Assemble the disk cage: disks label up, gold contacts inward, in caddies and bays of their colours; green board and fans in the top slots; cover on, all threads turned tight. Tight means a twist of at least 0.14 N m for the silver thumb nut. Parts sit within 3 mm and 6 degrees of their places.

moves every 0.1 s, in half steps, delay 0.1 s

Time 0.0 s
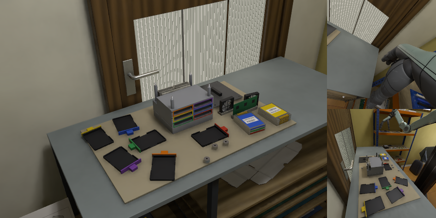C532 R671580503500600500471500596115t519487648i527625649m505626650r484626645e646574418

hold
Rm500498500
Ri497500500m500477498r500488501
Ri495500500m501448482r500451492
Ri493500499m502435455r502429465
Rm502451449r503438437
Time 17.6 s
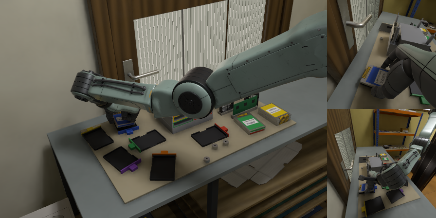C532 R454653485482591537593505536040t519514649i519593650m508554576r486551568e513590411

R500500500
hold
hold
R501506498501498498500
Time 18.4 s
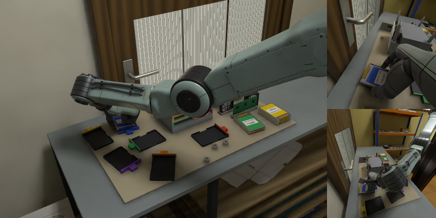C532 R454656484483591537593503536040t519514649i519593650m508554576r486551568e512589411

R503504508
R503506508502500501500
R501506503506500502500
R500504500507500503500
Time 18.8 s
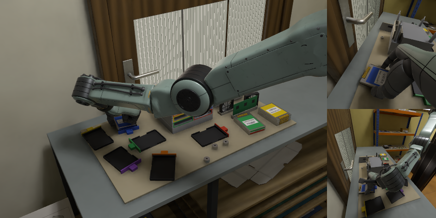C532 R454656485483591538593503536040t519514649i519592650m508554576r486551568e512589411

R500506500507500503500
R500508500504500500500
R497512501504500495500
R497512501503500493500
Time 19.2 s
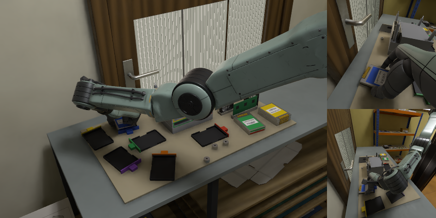C532 R454657485483589543593501536040t519514649i519592650m508554576r486551568e513591410

R499514502501500492500
hold
hold
hold
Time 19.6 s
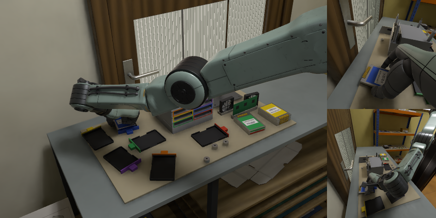C532 R454657485485589543593498536040t519515649i519593650m508554576r486551568e508584411

hold
R504508501
R504500501499502497500
R504492501496502499500
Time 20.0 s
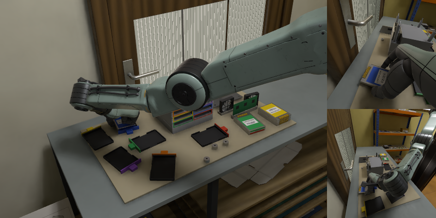C532 R453657485485589543593498537040t519515649i519594650m508554576r486551568e509585411

R504488500493502502500
R503484499492500503500
R503486499492500503500
hold
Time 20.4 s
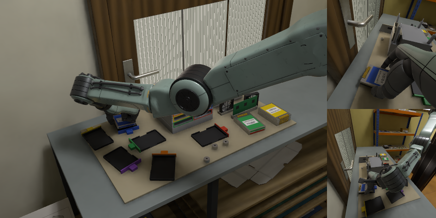C532 R454654485483591538593502536040t519514649i519593650m508554576r486551568e512589411

hold
hold
hold
R503504499
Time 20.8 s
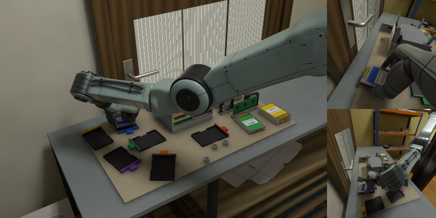C532 R454654485483591537593503536040t519514649i519593650m508554576r486551568e512589411

R504512500
R504514501
R501512503
R501506503t500520498
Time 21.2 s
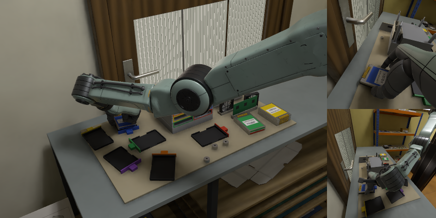C532 R454656485483591537593503536040t519514649i519593650m508554576r486551568e512589412

R502504505499500502500
R502504505503500503500
R501506503506500502500
R500508500507500503500
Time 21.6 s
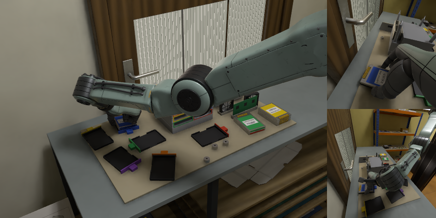C532 R454656486482591538593503536040t518514649i519593650m508554576r486551568e512589412

R500510500507500503500
R499512502505500498500
R499514504504500495500
R499516504502500494500
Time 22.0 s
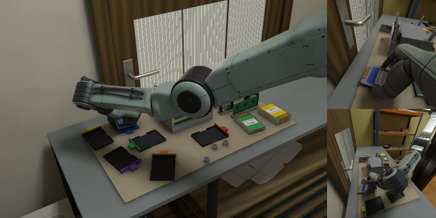C532 R454657486483589543594500535040t518514649i519593650m508554576r486551568e512590410

R501518503501498492500
Rt503520498i503480497
hold
hold
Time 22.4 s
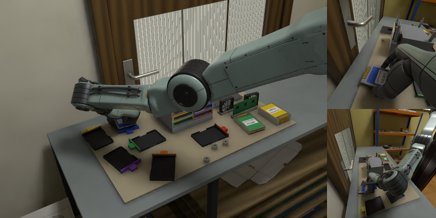C532 R454657486484589543593499537039t518515649i519594650m508554576r486551568e510586411

hold
R506510502
R504502501500504496500
R502494501496504499500
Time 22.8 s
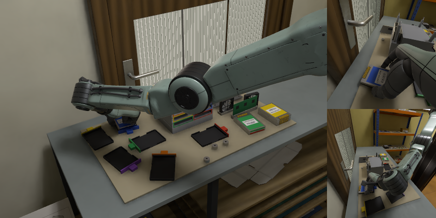C532 R454657486484589543593499537039t518515649i519594650m508554576r486551568e510587411

R500488500493504502500
R501484498492502503500
R499484497492502503500
R499492497
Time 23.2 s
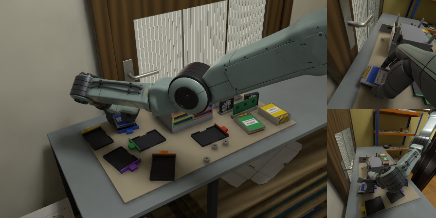C532 R454654486483591538594503535040t519515649i519594650m508554576r486551568e511588412

hold
hold
hold
R504506500
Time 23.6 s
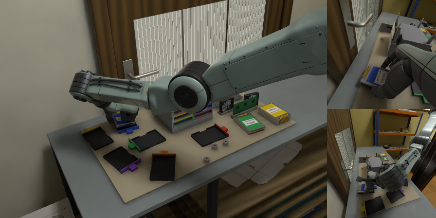C532 R453654486483591537594503534040t519515649i519594650m508554576r486551568e511587412

R506514500
R504516500
R502512501t501520498
R501506503
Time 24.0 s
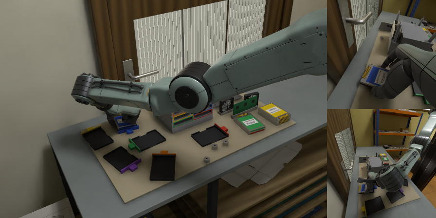C532 R454656486483591537594503534040t519515649i519594650m508554576r486551568e511587412

R502506505
R502506507502498501500
R502508505505498504500
R501510503507500505500
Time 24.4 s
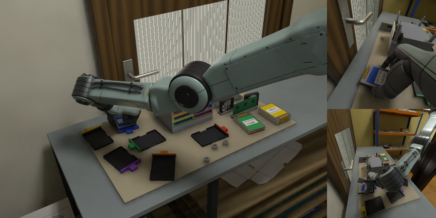C532 R454657486483591539594503535040t519514649i519593650m508554576r486551568e511587412

R499512502507500503500t500520498
R499514502505500498500
R499516504502498494500
R498518506502498494500
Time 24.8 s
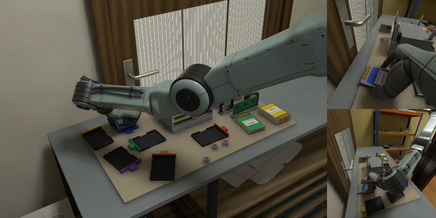C532 R454657486483589543594501535040t518514649i519593650m508554576r486551568e511588411

R501520503503500493500
Rt503519498
R506522502
hold
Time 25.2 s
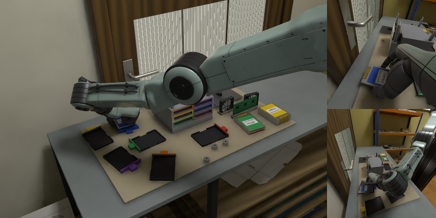C532 R453656486484588544593499536039t516516648i519595650m508554576r486551568e507581412

hold
R510512502
R508502501500504496500
R506494502496506499500
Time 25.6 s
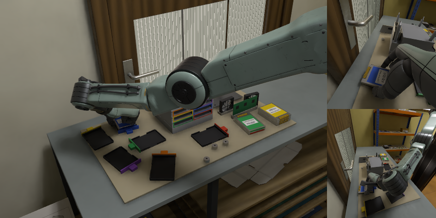C532 R453657486484589543593500536039t517516648i519595650m508554576r486551568e509584412

R504488501494506500500
R501482498493506502500
R499480497494506504500
hold
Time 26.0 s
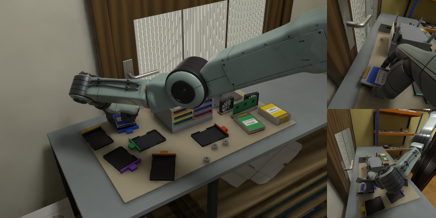C532 R453654486484591539595503532040t518515649i519594650m508554576r486551568e509584413

R500498500
R500500500498500499500
hold
hold
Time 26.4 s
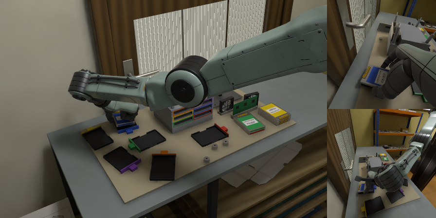C532 R453654486484591538595504531040t518515649i519594650m508554576r486551568e509584413

R505504498500496500500t501520498
R507510498498494499500
R504514500
R499510502
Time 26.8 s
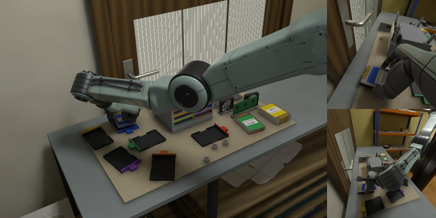C532 R454655486483592537594504534040t518515649i519594650m508554576r486551568e511587412

R501508503
R502502505
R502500505501500498500
R500502504501500496500
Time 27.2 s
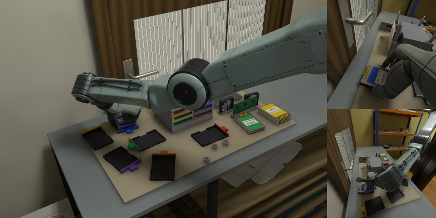C532 R454656487484591537594503533040t518515649i519594650m508554576r486551568e511586413

R497504503502500494500
R497504501502498494500
R500502500e477456508
R503502499499500497500e487470506
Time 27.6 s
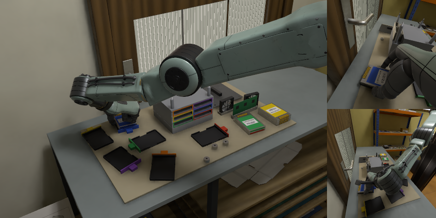C532 R454657487487591538594499534040t518515649i519594650m508554576r486551568e506577415

Rt501519498e495490502
hold
Rt500518498i503481497
Rt500509499i501491499
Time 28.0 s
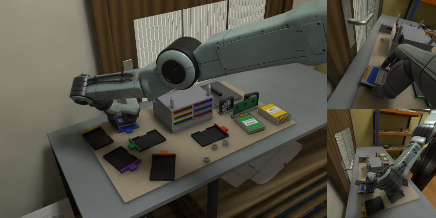C532 R454657487487592538594499534040t518515649i519594650m508554576r486551568e505573416

R501502498t501500500i499500500
Rt500499500i499501500e503510497
Rt500499500
R500492500t500498500i501500500
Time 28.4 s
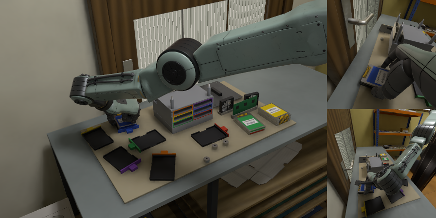C532 R454657487487592538594499534042t518514648i519596650m508554576r486551568e505574415

R503480499t500497500i501500500
R504472495498500499500t500494500i501505500m500500501r500499501
R512474475487498495500t500493500i500509500m500499506r500498506
R517476457477496493500t501492500i500510500m500500507r500497508
